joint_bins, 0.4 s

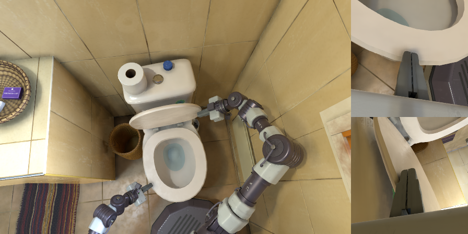R joints 5 123 -50 91 16 53 95, 418 -547 621, 54 50 -68, -62 78 8, 0. L joints 76 18 -100 98 -35 11 -121, 404 -135 407, -24 -72 -65, -95 31 0, 0. Torso joints 253. Camera 277 -231 1633, 21 -23 -95, -78 -62 -2

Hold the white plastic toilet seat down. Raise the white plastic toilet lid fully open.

115 120 147 109 122 134 132 3 128 128 128 128 128 128 128 0 128
